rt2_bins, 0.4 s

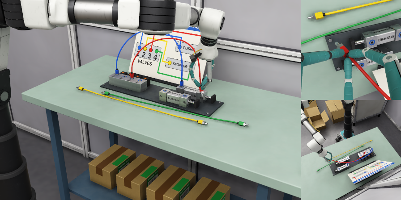R 544 -551 139, 24 21 -95, 68 66 32, 11, tips 0 -21 198, 7 -3 199, -8 -2 199. Base. Camera -763 -1052 759, 78 44 -44, 48 -88 -3

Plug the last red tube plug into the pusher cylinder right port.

0 178 142 123 169 87 122 235 128 128 128 128 128 128 128 128 128 128 128 128
